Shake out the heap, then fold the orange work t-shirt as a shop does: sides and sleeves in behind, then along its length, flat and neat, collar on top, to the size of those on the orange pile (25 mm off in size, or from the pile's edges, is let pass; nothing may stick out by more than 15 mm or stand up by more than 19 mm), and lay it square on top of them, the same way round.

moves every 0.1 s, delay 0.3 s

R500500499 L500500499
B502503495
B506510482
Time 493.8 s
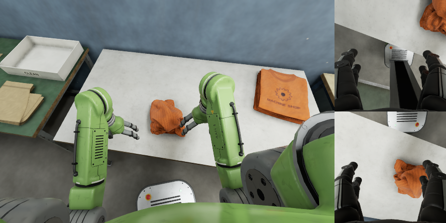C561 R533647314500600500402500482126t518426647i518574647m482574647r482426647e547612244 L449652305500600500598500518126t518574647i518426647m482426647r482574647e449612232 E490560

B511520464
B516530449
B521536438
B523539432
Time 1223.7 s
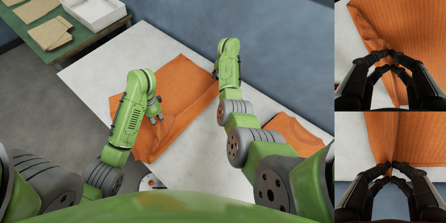C564 R576676393519596519425502566000t518495648i518510648m482507648r482492648e555616305 L484660321510599494452510587000t519504647i518489648m482493648r482507648e454619254 E500563

R493506505499501500500 L486522513489509498500
R494506504 L486523512489509498500
R494507504499501501500 L487523512489509497500
R494507503499501501500 L488522511490508497500
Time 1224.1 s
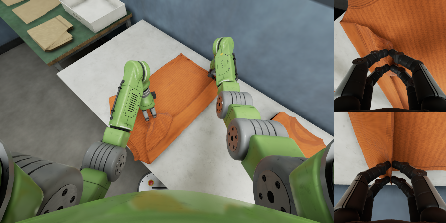C564 R572679397519597517426503567000t518495648i518510648m482507648r482492648e554611309 L477668327509597477466524591000t519504647i518489648m482493648r482507648e455614266 E500563

L492513506494505498500
L497504501
L499499498
hold
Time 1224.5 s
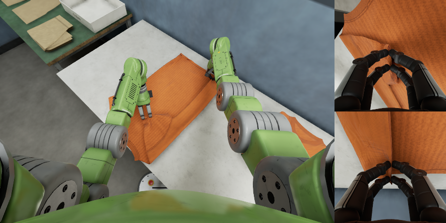C564 R570683399519597515427504568000t518495648i518510648m482507648r482492648e553605314 L472678332509591460479541589000t519504647i518489648m482493648r482507648e455612281 E500563

hold
hold
hold
R497501501502500499500 L498503502499500500500
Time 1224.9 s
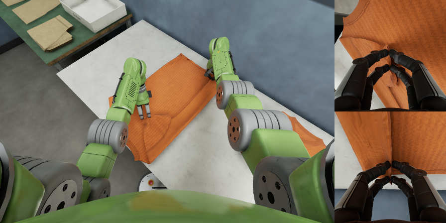C564 R570683399519597515427504568000t518495648i518510648m482507648r482492648e553605314 L471679332509590458481543588000t519504647i518489648m482493648r482507648e455612282 E500563

R495501503504500499500 L496507504498500500500
R493502504505500499500 L495509505498500500500
R494502505505499499500 L495509504498500500500
R494502505505499499500 L495509504498500499500
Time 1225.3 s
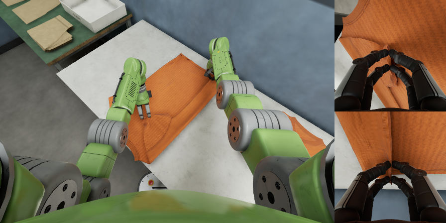C564 R569683400519597516427504568000t518495648i518510648m482507648r482492648e553605314 L471679333509590458481543588000t519504647i518489648m482493648r482507648e455612283 E500563

R494502504505500499500 L496508504498500499500
R496501501503500500500 L497505503
hold
hold
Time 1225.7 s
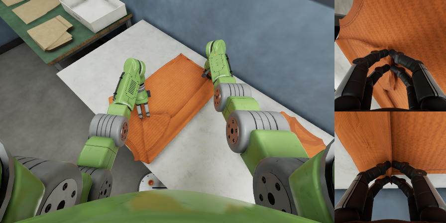C564 R567684402521595522426500567000t518495648i518510648m482507648r482492648e551607313 L469683335509589455481546587000t519504647i518489648m482493648r482507648e455612288 E500563

hold
hold
hold
hold
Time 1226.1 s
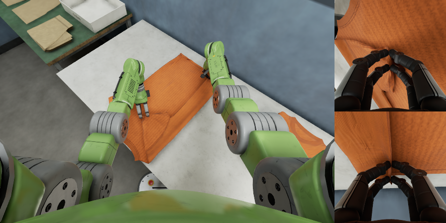C564 R566685403521595525426499567000t518495648i518510648m482507648r482492648e551608312 L468685336509588454481547586000t519504647i518489648m482493648r482507648e455612290 E500563

hold
R500498498t500517490i500475487m500477487r500523487 Lt500484491i500525487m500525486r500475486
Rt500504495i500489493m500491494r500509494 Lt500497496i500512494m500510493r500490493
Rt500489498i500505498m500508498r500493498 Lt500512499i500496498m500493498r500507498
Rt500485499i500512499m500514499r500487499 Lt500516499i500489499m500487498r500514499
Rt500485500i500514500m500515500r500485500 Lt500516500i500487500m500485500r500516500
Rt500493501i500508501m500509501r500491501 Lt500508500i500492500m500490500r500510500
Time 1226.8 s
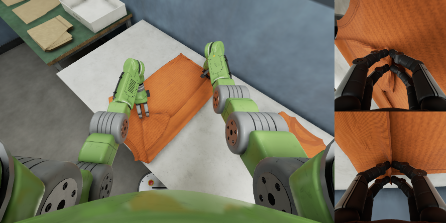C564 R566685403521595525426498567000t518494648i518509648m482507647r482492647e551608312 L468685336509588454481547586000t519505647i518490647m482492648r482507648e455613290 E500563

Rt500498500m500503500 Lt500502500i500497500m500497500r500503500
hold
R499498498r500501500 Lt500499500
Rr500501500
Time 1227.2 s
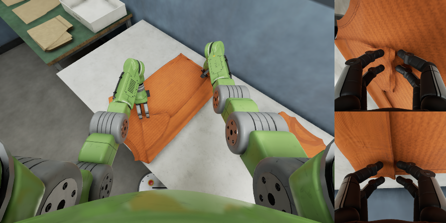C564 R566685403521595525426498567026t518478647i518521646m482521646r482479646e551608312 L468685336509588454481547586027t519522646i518479646m482479646r482521646e455612290 E500563

L499498499
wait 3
R499498499 L500499499
L500498499
R499497498 L500497499
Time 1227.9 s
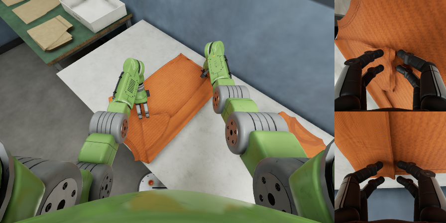C564 R566685403521595525426498567027t518479646i518521647m482521646r482479647e551608312 L468685336509588454481547586026t519521646i518479646m482479646r482521646e455612290 E500563

R499496498 L499496500
R498492499501500500500 L499493502
R496487501502500499500 L498489504
R495484499502500499500 L497486504
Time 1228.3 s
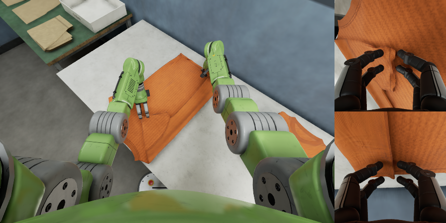C564 R566684403521595525426498567027t518479646i518521647m482521646r482479647e551608312 L468684336509588454481547586026t519521646i518479646m482479646r482521646e455612290 E500563

R494482496502500499500 L496484504
R494482491502498500500t500494500i500506500m500506500r500494500 L493484504502496501500t500506500i500494500m500494500r500506500
R494482484500496500500t500491500i500509500m500509500r500491500 L490485503505490503500t500509500i500491500m500491500r500509500
R494483477498494501500t500493500 L487486501508486504500
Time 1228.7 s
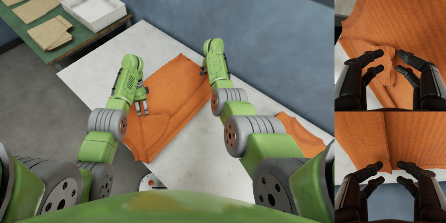C564 R564679404521594527426498567027t518479646i518521647m482521646r482479647e550610310 L467680338509588454481547586026t519521646i518479646m482479646r482521646e455610291 E500563

R495484473498493501500 L485487500509484504500
R495485471498493501500 L484487500509483504500
R495485470497493501500 L484488501508483504500
R494485470497493501500 L485488501508484504500
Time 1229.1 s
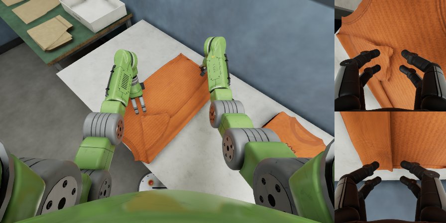C564 R561672397519594528422497562043t518470647i518529647m482529646r482471647e549617303 L463674340512592463466539586043t519530646i518471646m482471646r482529646e452609287 E500563

R495486471497493501500 L485489501508484504500
R495486471497494501500 L485488501509484504500
R495485471497494501500 L484488500509484504500
R494485470497493501500 L484488500509484504500
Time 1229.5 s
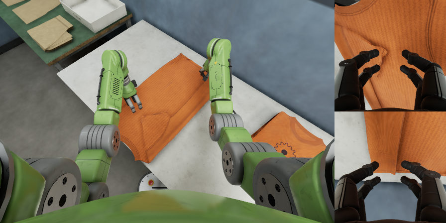C564 R559666385515595527416497554044t518470647i518530647m482530646r482470647e549624294 L457669342514597478444526579044t519530646i518470646m482470646r482530646e450612279 E500563

R494485470497493501500 L485489500508484504500
R494486470497493501500 L485490501508484504500
R493488470497493501500 L485490501508484505500
R490492469497492501500 L485491502507484504500
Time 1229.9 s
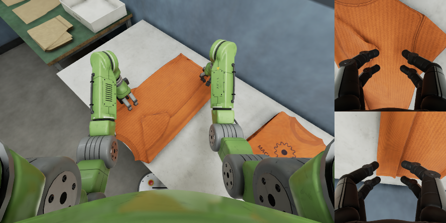C564 R557660374511596526411498546044t518470647i518530647m482530646r482470647e549628286 L450664343511599494426512566044t519530646i518470646m482470646r482530646e448616272 E500563

R486495468496490500500 L485493503505483502500
R482498467496489499500 L485495504503483501500
R480500466497488499500 L486496504502483501500
R479502465497488499500 L486497504502483501500
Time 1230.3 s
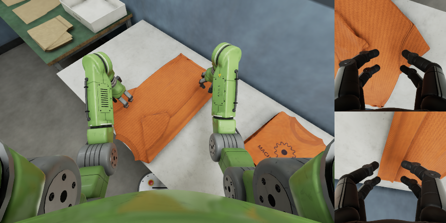C564 R553656361507597524407498536044t518470647i518530647m482530646r482470647e549630279 L444660344506600507412502548044t519530646i518470646m482470646r482530646e448619267 E500563

R479503465497488499500 L486497504502482501500
R479503465496488499500 L486497504502482501500
R479502465496488499500 L486497504502483501500
R479502465497488499500 L486496505502483501500
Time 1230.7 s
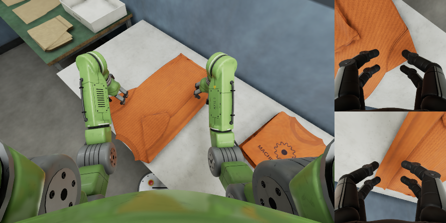C564 R545656347505598521402500520044t518470647i518530647m482530646r482470647e547632268 L438659346503599511403500524044t519530646i518470646m482470646r482530646e447621267 E500563

R479503465497489500500 L486497505502483501500
R479502465497489500500 L486496505502483501500
R479502465497488499500e502499486 L486497504502483501500e498498503
R479502465497488499500 L486496504503483501500
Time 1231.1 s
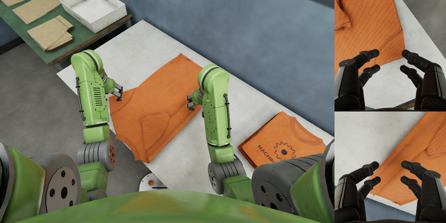C564 R536657333503598518400503502044t518470647i518530647m482530646r482470647e546632257 L431658349498599513400498499044t519530646i518470646m482470646r482530646e446622269 E500563

R479503465497488500500 L486497504502483501500
R479502465497488500500 L486496505502482501500
R479502465497489499500 L486497504502482501500
R479502465496489499500 L486496504503483501500
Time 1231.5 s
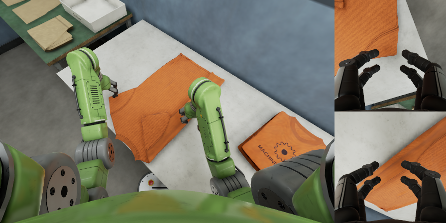C564 R527657318502599515401504486044t518470647i518530647m482530646r482470647e548632247 L425657351494599515403498474044t519530646i518470646m482470646r482530646e444621270 E500563

R479502465496488500500 L487496504502483501500
R484502473497490500500 L490497503502487501500
R493501486 L495499501501493500500
R499500496
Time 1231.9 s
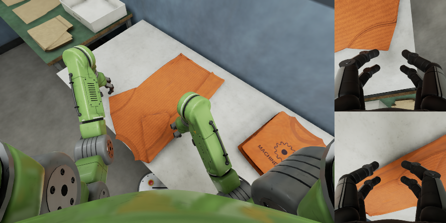C564 R518658304501599510405504469044t518470647i518530647m482530646r482470647e552630239 L419655354489598516413498451044t519530646i518470646m482470646r482530646e443622273 E500563

hold
hold
hold
hold
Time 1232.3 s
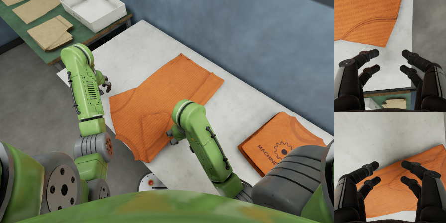C564 R515659299501600509407504463044t518470647i518530647m482530646r482470647e554629236 L417655354487598516418498442044t519530646i518470646m482470646r482530646e442622275 E500563

R500500500 L501499499
Re505482493
L501499499
L501499499
hold
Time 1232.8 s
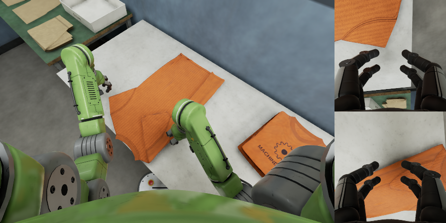C564 R515659299500600508407503463044t518470647i518530647m482530646r482470647e554629236 L417655354487598516418498443044t519530646i518470646m482470646r482530646e442622275 E500563

hold
B500502497
B500507493
R500500499 B500512487
B500518481
B500523475
B500528470
